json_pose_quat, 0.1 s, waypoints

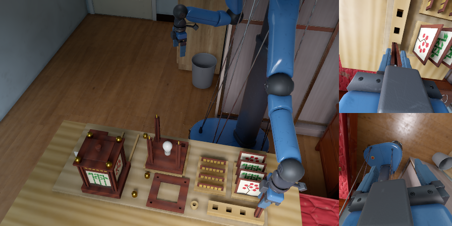R 310 -225 983, 0 0 -100, 0 -100 0, 94. L 331 704 920, 15 -9 -98, -52 -85 0, 23. Base. Camera 829 1082 1940, -23 -65 -72, -94 33 0
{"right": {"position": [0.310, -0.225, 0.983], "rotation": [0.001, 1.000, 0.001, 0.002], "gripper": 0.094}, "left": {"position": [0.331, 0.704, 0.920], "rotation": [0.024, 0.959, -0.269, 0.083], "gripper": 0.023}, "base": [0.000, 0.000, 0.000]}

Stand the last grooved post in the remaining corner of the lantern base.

{"right": {"rotation": [-0.002, 1.000, 0.001, 0.004]}, "left": {"position": [0.336, 0.698, 0.976], "rotation": [0.024, 0.959, -0.271, 0.082], "gripper": 0.000}}
